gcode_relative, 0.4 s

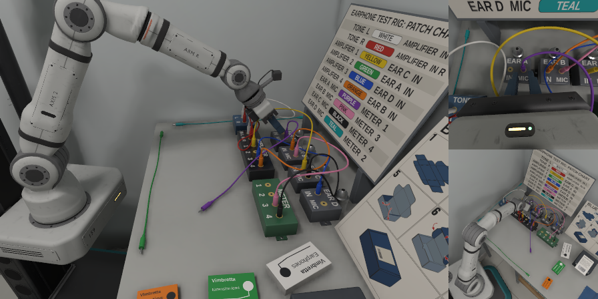R 684 249 881, 58 21 -78, 36 -93 1, 20. Camera 640 -533 1281, -14 84 -53, 99 15 -1

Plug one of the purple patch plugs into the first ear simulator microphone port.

G91 G1 X-58.2 Y-22.2 Z50.9 A-4.9 B12.2 C6.4 S20.3
